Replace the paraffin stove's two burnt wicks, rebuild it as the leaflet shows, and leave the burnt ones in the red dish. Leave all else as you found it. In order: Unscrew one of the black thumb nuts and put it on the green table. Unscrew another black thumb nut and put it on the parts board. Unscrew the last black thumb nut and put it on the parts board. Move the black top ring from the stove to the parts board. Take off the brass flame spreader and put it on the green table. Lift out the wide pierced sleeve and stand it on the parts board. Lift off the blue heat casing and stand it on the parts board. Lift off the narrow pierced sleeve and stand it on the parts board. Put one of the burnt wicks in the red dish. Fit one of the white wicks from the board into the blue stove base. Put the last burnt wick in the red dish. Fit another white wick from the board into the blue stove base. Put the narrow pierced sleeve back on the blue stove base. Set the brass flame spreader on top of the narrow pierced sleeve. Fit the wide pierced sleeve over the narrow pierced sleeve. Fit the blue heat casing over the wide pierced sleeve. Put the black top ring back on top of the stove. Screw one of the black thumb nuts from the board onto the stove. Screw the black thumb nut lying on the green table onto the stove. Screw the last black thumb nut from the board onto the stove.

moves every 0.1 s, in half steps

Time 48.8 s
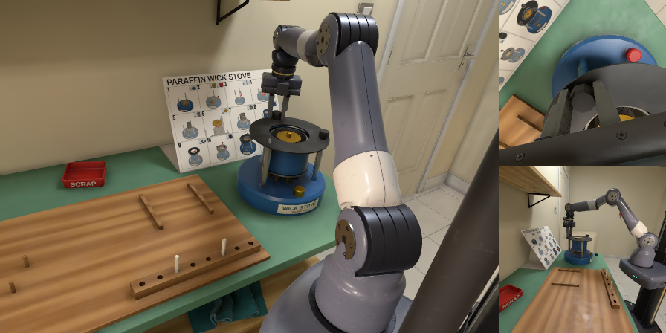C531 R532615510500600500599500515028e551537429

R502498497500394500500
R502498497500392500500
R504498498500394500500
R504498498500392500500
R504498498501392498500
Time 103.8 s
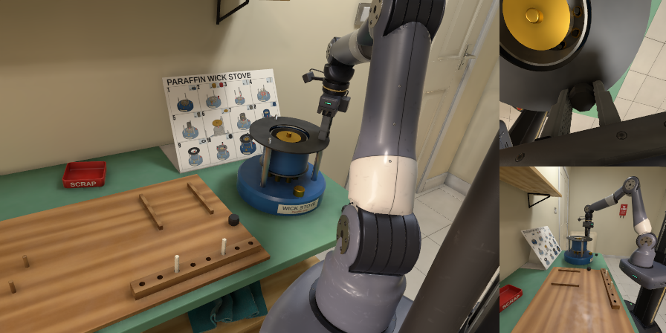C531 R564614483500600500529500596028e565520406

R501498498500398500500
R501498498501398498500
R501498498501396498500
R500498500500398500500
R500498500500404500500
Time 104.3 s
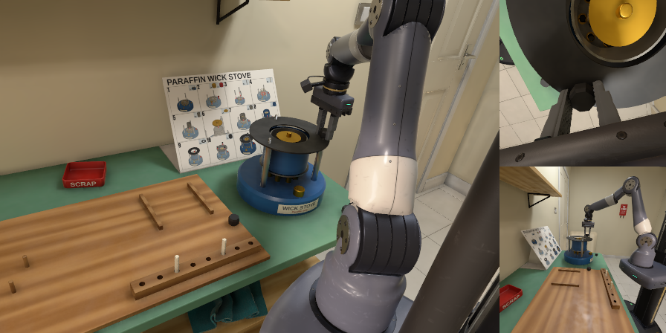C531 R564614483500600500437500578028e565520406

R501498498502434501500
R501498498502464501500
R500496500
R500494500
hold
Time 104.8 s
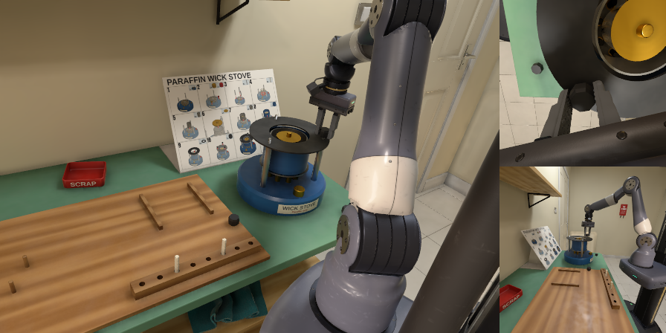C531 R564614483500600500420500560028e565520406

hold
hold
R499480497
R494462491
R473462468500506500500
R451474446498512499500
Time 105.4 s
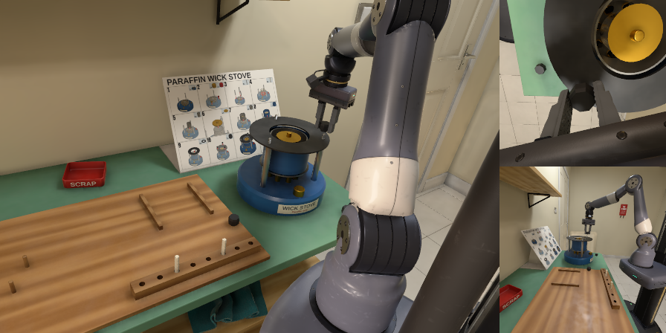C531 R562608480500600500421499562028e564518401

R449484443498522499500
R454492450500530500500
R454496450499534502500
R450496445499536502500
R444496439500536500500
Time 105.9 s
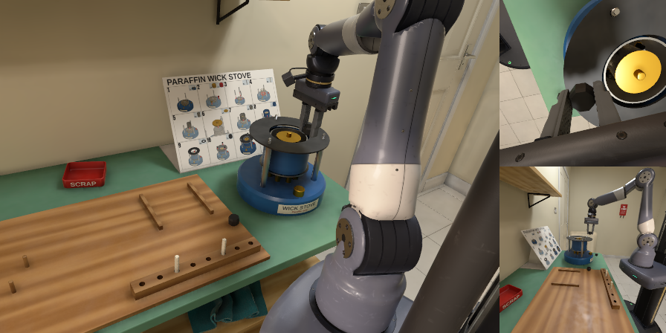C531 R548606466500600500441500581028e561513389

R439498433500536500500
R435500428499536502500
R433502427499536502500
R437510432499536502500
R441518437499536502500
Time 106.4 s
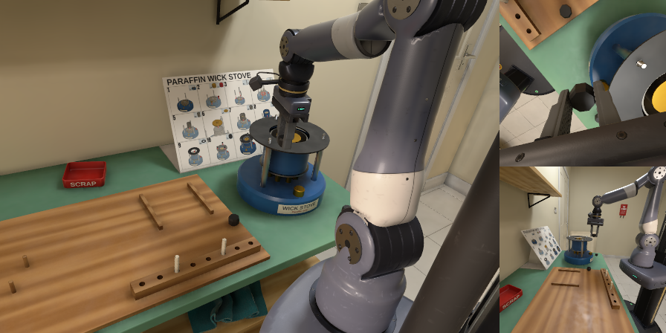C531 R530606447501600501472500596028e561511376

R445528442499536502500
R450538448499536502500
R456550454499536502500
R459564456499534502500
R465576462499532502500
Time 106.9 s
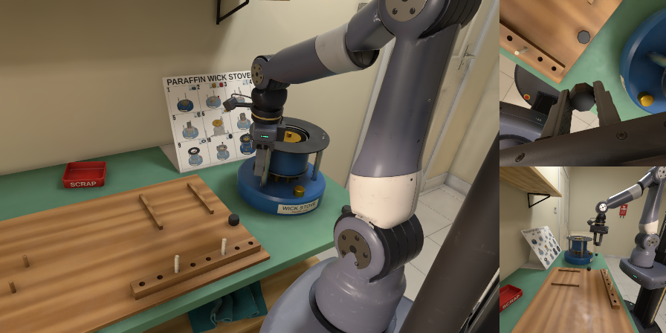C531 R517619432500600500506500600028e558511376

R470590469499532502500
R478596476500528500500
R483600482500526500500
R491602489499524502500
R494598494499522502500
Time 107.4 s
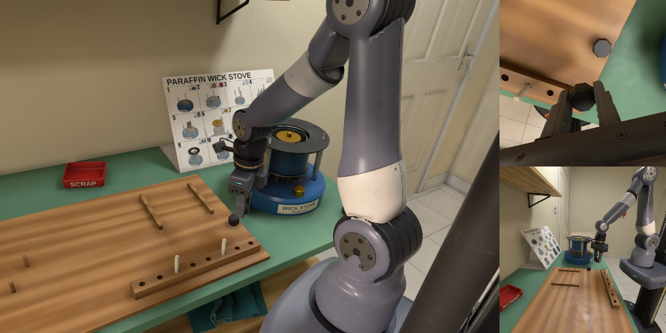C531 R511645426500600500532500595028e543517391

R497584498500518500500
R500562500502512501500
R503542499502506501500
R503526499500502500500
R500514500
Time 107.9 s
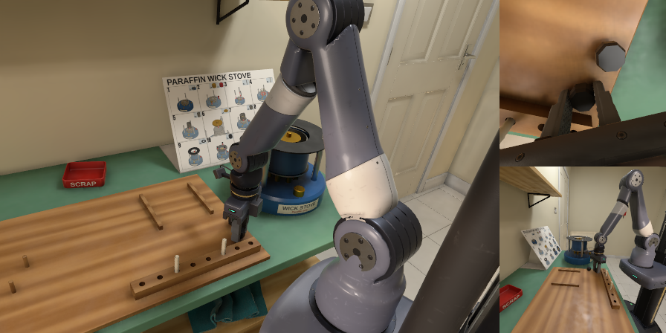C531 R511662425500600500542500591028e532525402

R500506500500500500512
hold
hold
hold
hold
hold
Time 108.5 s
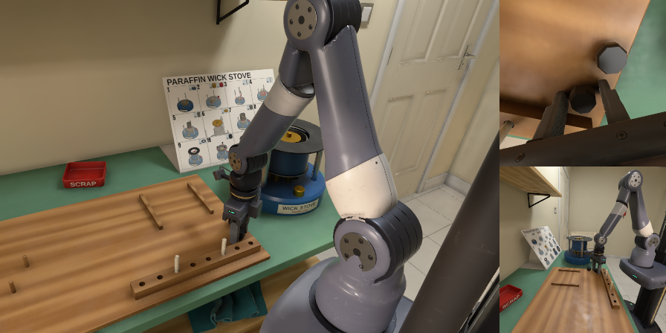C531 R511662426500600500542500591040e532525402

R502482501
R503460499
R503436499500502500500
R502420501500504500500
R504408505500504500500
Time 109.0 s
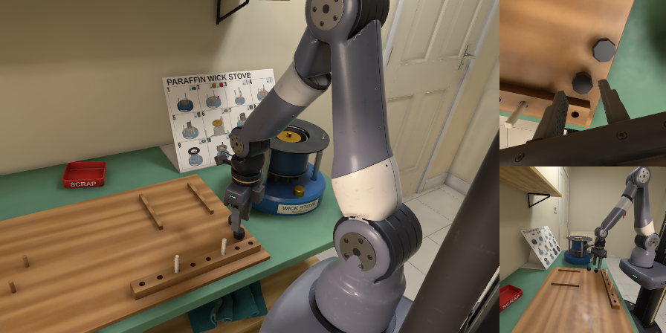C531 R511649426500600500543500590040e540518393

R505402511500506500500
R508398520500506500500
R512402529500506500532
R516408542498508499500
R520414554498508499500
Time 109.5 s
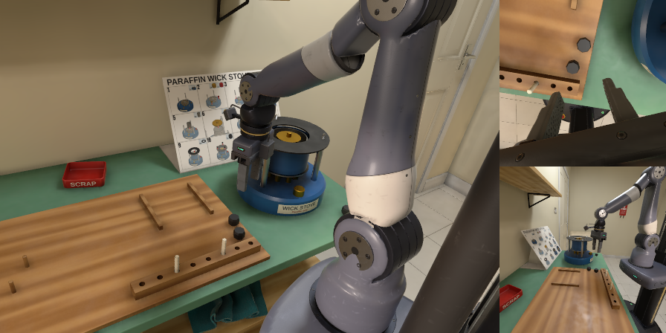C531 R513623433500600500549500587055e554512380

R525426567500510500500
R530438578500512500500
R532454586500512500500
R533466591501512498500
R535476592501510498500
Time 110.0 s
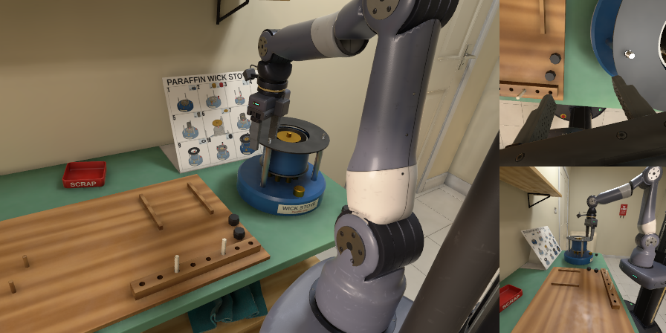C531 R521607454500600500558500582072e555513385

R534486587500508500500
R525494567500508500500
R518498545
R509500523
hold
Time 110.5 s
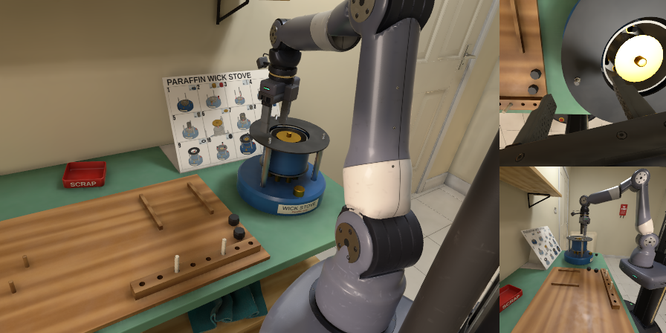C531 R527605470500600499562501578072e554516396

hold
hold
hold
R502516501500502500500
R502534501
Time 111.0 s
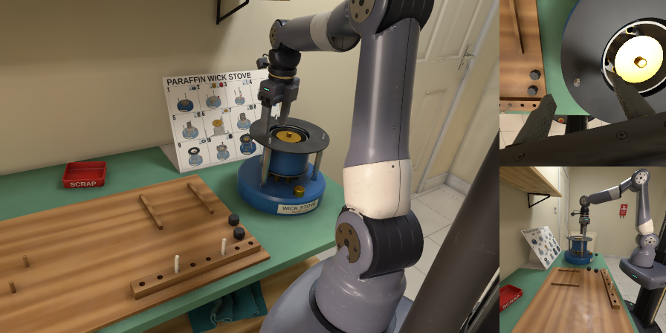C531 R527607470500600500562500578072e554516397

R500540500500502500500
R500540500
R500536500
R501530498
R501518498
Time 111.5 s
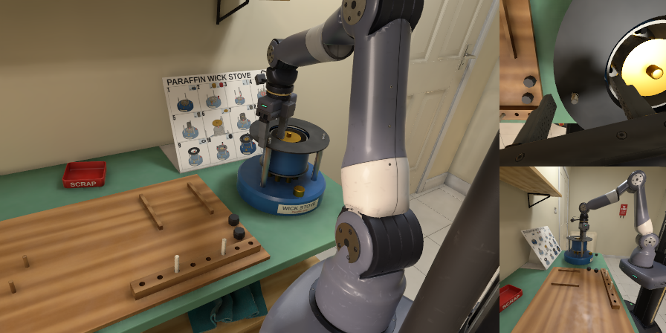C531 R527617470500600499563500578072e553518400

hold
hold
R500498500500500500477
hold
hold
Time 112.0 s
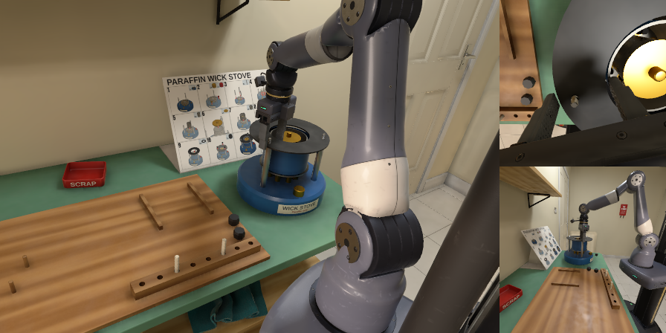C531 R527618470500600499563500578060e552518401

hold
hold
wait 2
R501500498502500501490
hold
hold
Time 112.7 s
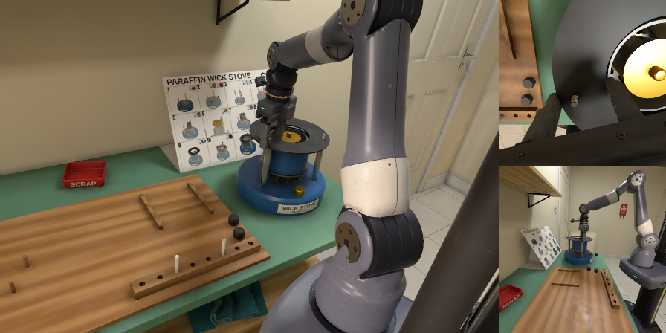C531 R527618470500600500563500578057e553518401

hold
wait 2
R500486500
R500470500
R500460500
R496460495501500498500
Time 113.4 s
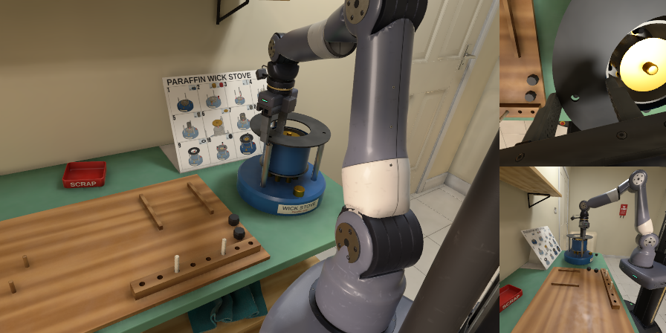C531 R527612470499600499563501577057e553517399

R480468487501498498500
R459478478501496498500
R439488465501496498500
R422494455503494499500
R415498451502492501500
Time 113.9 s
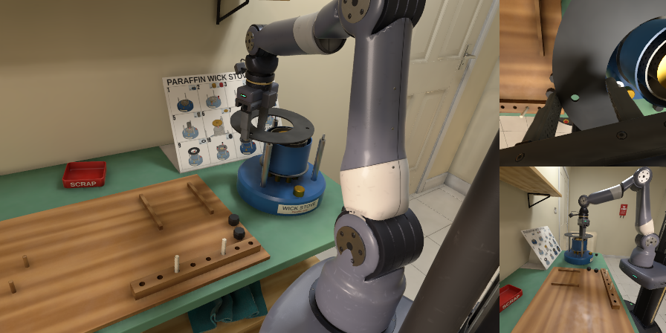C531 R511608461500600500560500580057e550516394

R412498449500492500500
R413498450500494500500
R410498450502494501500
R412500449502494501500
R412504449500492500500
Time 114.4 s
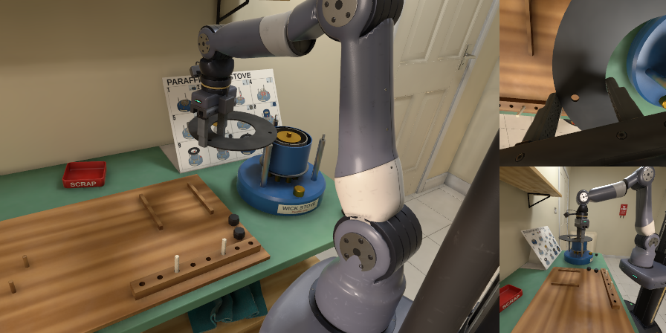C531 R486609447500600500555500584057e542517391

R415514451500492500500
R417526452500492500500
R423542457502492501500
R432556462503492499500
R444570468501494498500
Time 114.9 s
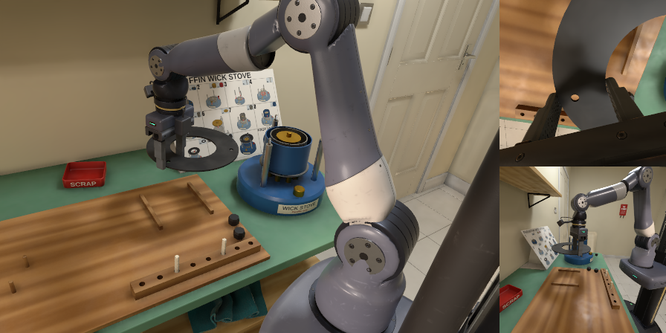C531 R465620435500600500548500588057e528522392

R457582474500494500500
R471592483
R482596491502496501500
R492598494
R498592499503498499500
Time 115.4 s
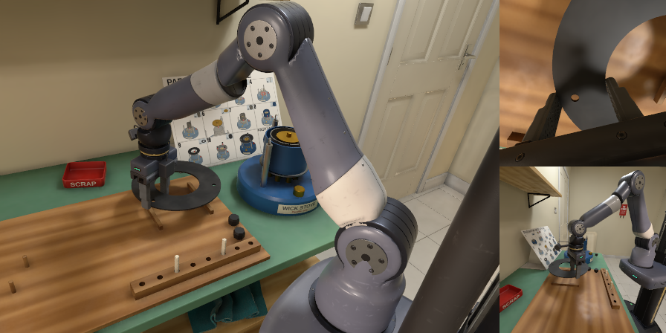C531 R458647431500600499545501589057e515532397

R504580501503498499500
R503560502503498499500
R503540502
R503524499
R503510499
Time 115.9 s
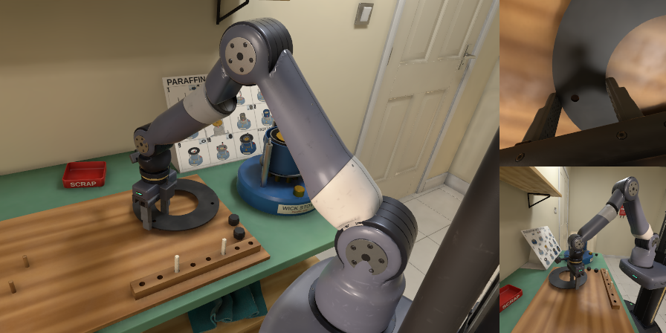C531 R458660432500600500544500590057e508540401

R503506499500500500515
hold
hold
hold
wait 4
R503498502
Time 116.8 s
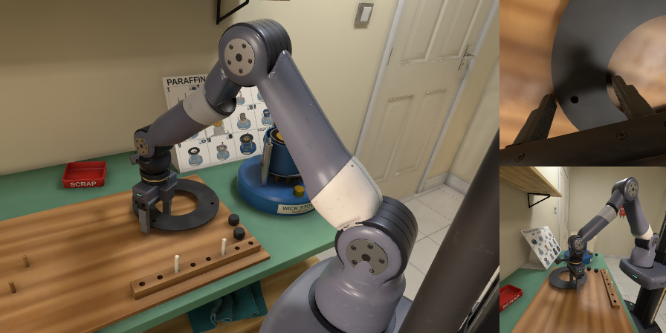C531 R458661432500600500544500590072e508540401

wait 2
R501498498
hold
R503494499
R503478499
R503458499
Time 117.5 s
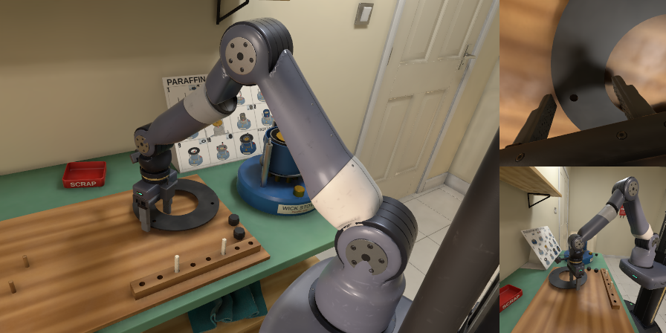C531 R458659432500600500544500590072e509539401

R503436499500502500500
R504420501500506500500
R509408504500510500500
R517402511500514500500
R528402519500514500500
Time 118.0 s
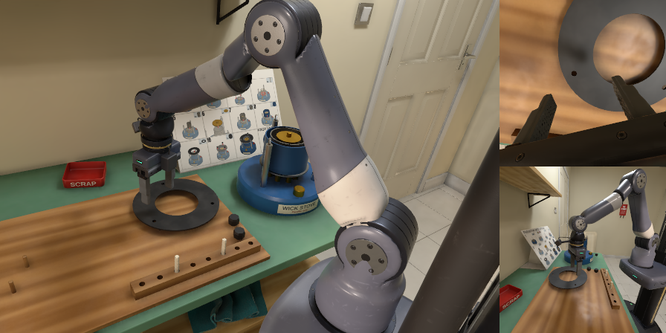C531 R460637433500600500550500587072e518529396

R539404524500516500460
R551416531500518500460
R561428538500522500460
R571440545501526498468
R578452552499526497500
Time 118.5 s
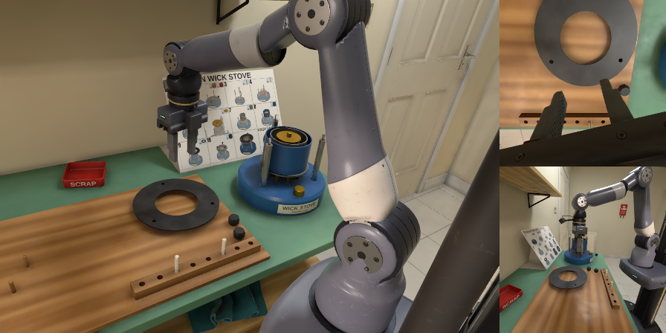C531 R474615442500600501566500575040e533520393

R583464555498526499500
R585474556500526500500
R588484556501526498500
R587490557501522498500
R588496558500522500500
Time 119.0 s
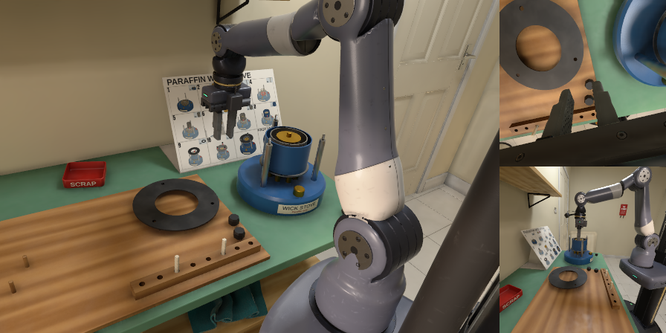C531 R498609458500600500582500557026e544518395

R587498557500522500500
R587500557501520498500
R587500557501520498500
R587500557500520500500
R587500557500520500500
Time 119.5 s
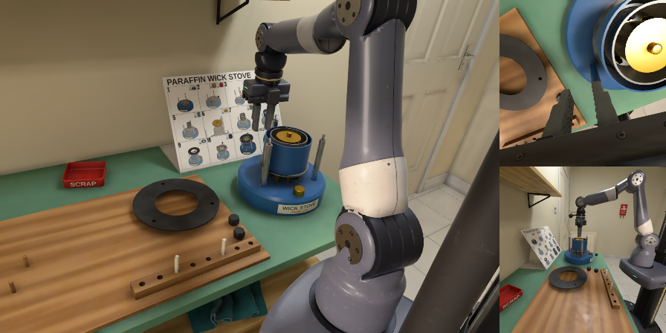C531 R522609474500600499592500540026e551519401

R585498556501520498500
R578498552501518498500
R560498540501514498500
R543500526501510498500
R521500512
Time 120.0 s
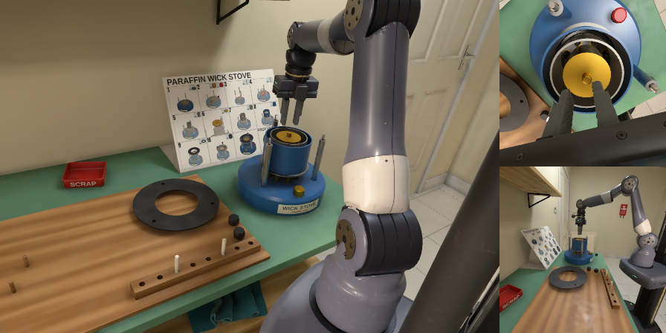C531 R540609487500600500597500526026e556521408

R506500502500502500500
hold
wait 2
R500498500
R500506500
R500518500502500501500
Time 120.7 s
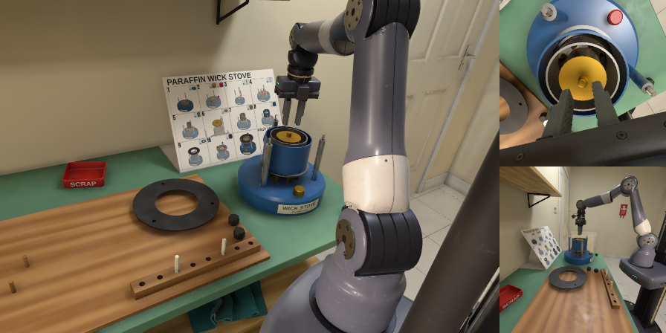C531 R541610487500600500597500525026e556522409

R501528498
R501530498
R500528500
R500524500
R501518498
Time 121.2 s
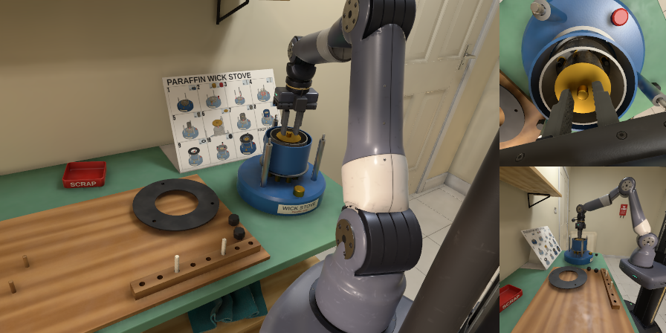C531 R541618487500600500597500525026e556523411

R501508498
hold
hold
R501498498500500500494
hold
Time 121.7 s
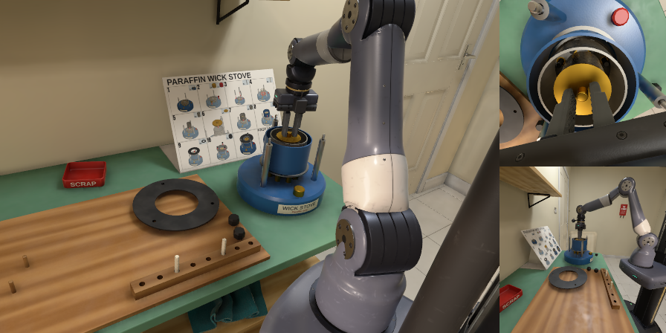C531 R541618487500600500597500525020e556523412

R500500500500500500494
R500500500
R501500498500500500495
R501498498
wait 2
R501498498500500500496
R501498498500500500504
hold
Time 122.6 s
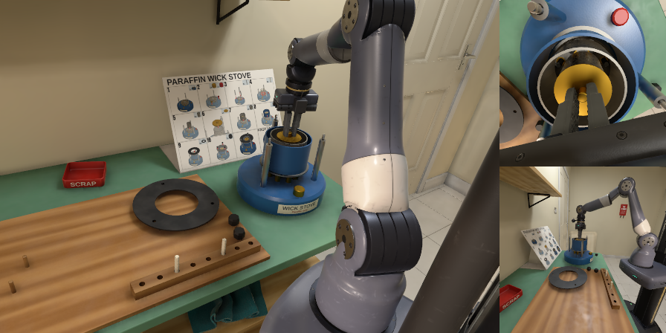C531 R541618487500600500597500525013e556523412

hold
hold
hold
R498500499
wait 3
R501478498
R500458493
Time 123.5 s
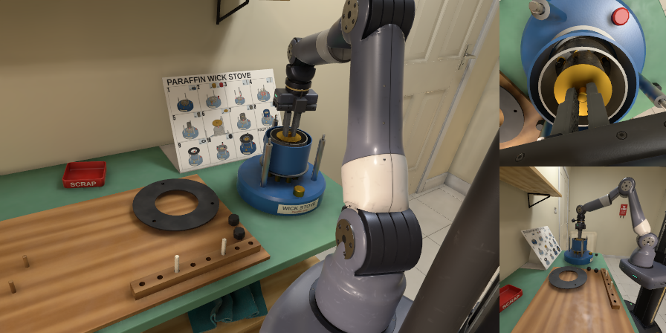C531 R541617487500600500597500525013e556523411

R496448466500498500500
R494448436500496500500
R492462414500494500500
R490478402500492500500
R489492397500492500500
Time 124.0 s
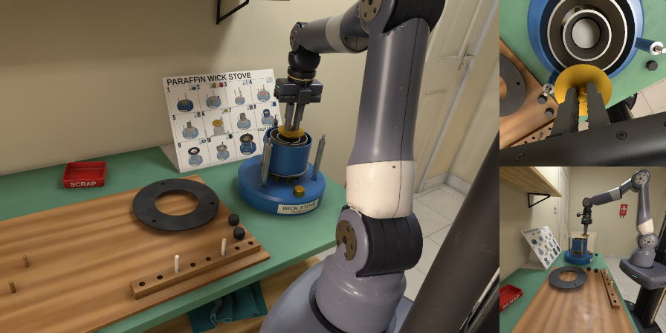C531 R539606470500600501596500529013e558515393

R489502397498492499500
R491518401498494499500
R490538410499494502500
R491560422499494502500
R494578441500494500500
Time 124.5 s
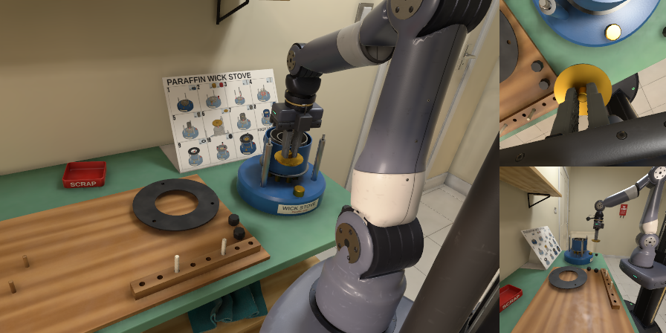C531 R536614444500600501594500535013e561511376

R495588456498494499500
R496596466499494502500
R498600477499494502500
R500598486500496500500
R499600490500496500500
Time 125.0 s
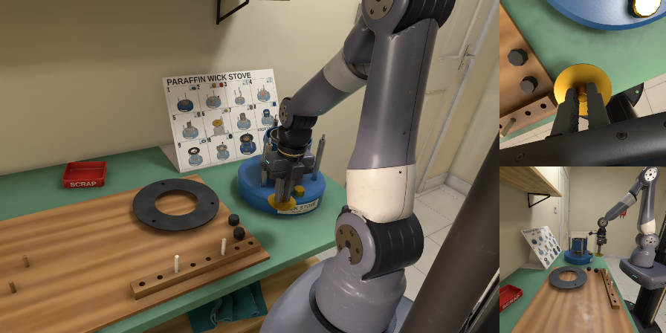C531 R535641435500600500592500540013e555514389

R499596494
R501580498502498501500
R501564498
R500544500500498500500
R500528500
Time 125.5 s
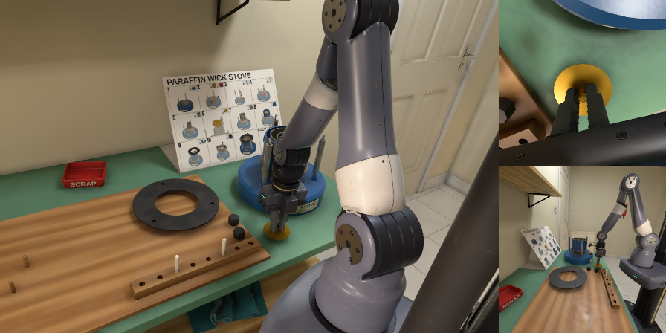C531 R535661434500600500591500542013e547523408

R500512500
R500506500500500500513
hold
hold
hold
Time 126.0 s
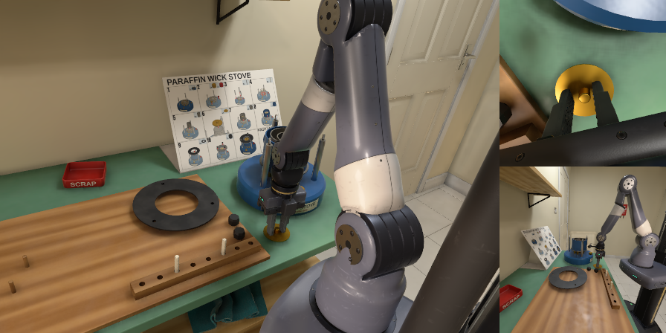C531 R535663434500600500591500542026e546524410

hold
hold
R500484500
R501462498
R501442498
R503426499500502500500
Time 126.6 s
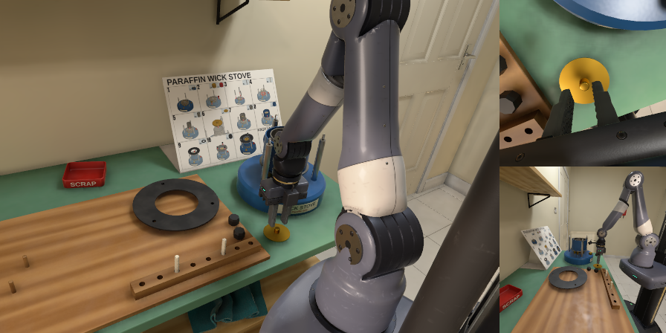C531 R535653434500600500591500542026e549520403

R502412501500504500500
R501406503500506500500
R502404511500506500500
R503402521500506500500
R504408534500506500500
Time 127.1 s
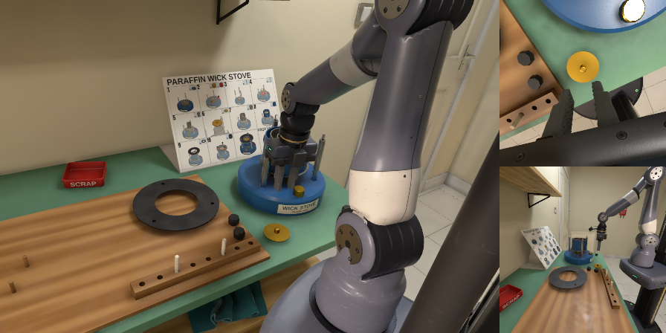C531 R535627438500600501593500537026e559512381

R505416547498506499540
R509426563498508499540
R510440576500510500540
R509456588500510500537
R509468592500510500500
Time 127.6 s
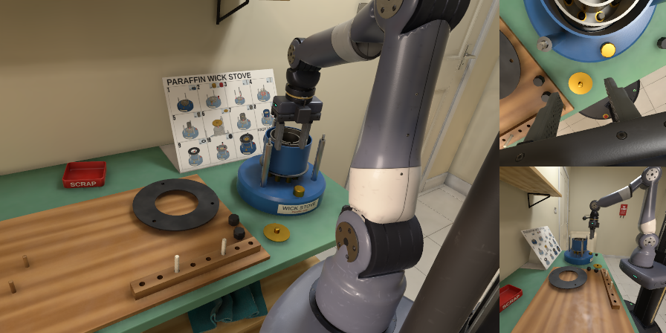C531 R537611458500600500596500529059e559512384

R509482595500508500500
R511490596501508498500
R512496591501508498500
R509500585500508500500
R508500565
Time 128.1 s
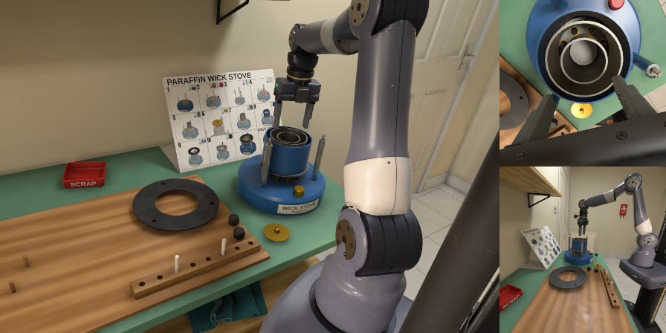C531 R540609483500600499598500522073e557519404

R505500544502502501500
R503498521503502499500
hold
R501500498
R501500498
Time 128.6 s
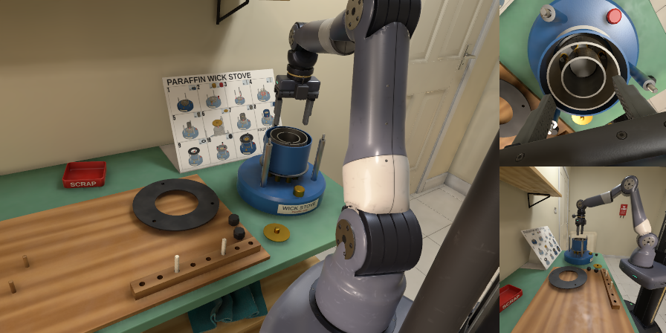C531 R540609487500600500598499521073e556521408

R501502498
R501512498
R501526498
R502534501
R503536499
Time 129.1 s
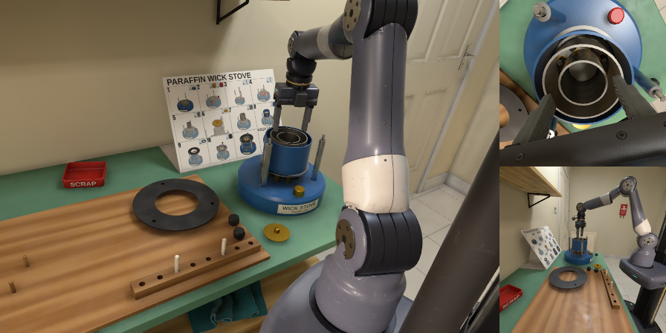C531 R541615487500600500598499521073e556522410

R501532498
R501530498
R500528500
R500520500
R501510498
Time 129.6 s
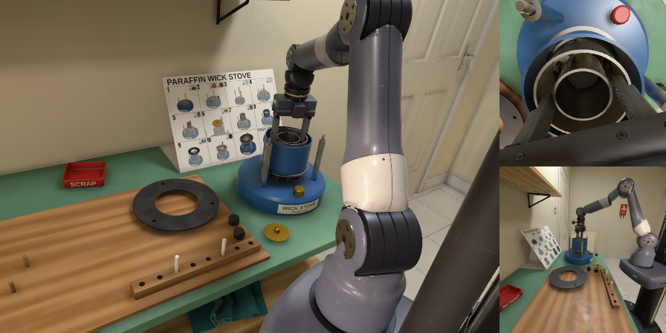C531 R541622487500600500598499521073e556524413

R501504498499500502510
hold
R500500500
hold
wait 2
R501480498
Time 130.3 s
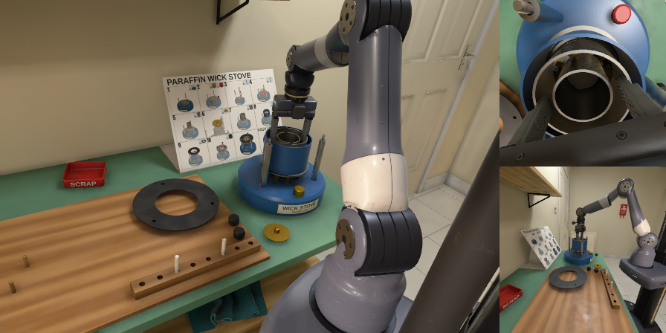C531 R541623487500600500598500521081e556524413

R501458498
R501440498
R499432497
R499428497
R499428497
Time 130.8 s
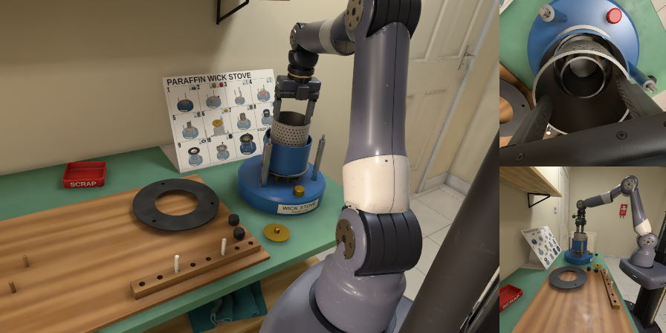C531 R541607487500600500598500521081e557521408

R490428493500498500500
R476428486500494500500
R448446470500486500500
R422466458500480500500
R409484452500480500500
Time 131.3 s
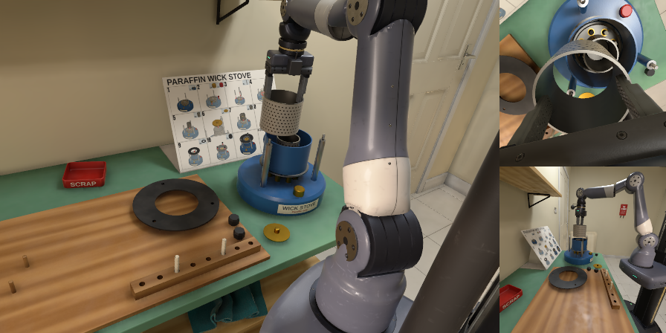C531 R530592481500600500595500531081e554518401

R408492451500482500500
R406498450500482500500
R408500451500482500500
R408498451499482502500
R406498450499482502500
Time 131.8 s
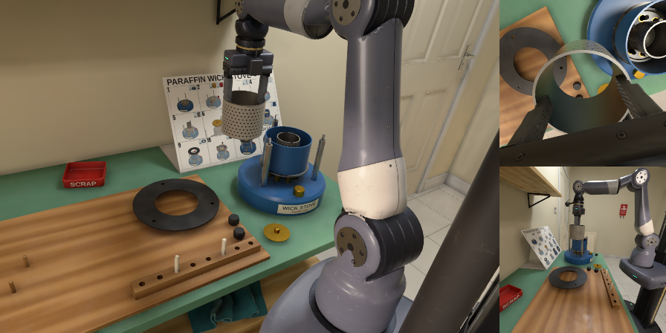C531 R504591468500600500589500547081e547518396

R408500451500482500500
R408500451500482500500
R409498452499482502500
R409498452499484502500
R408500451499482502500
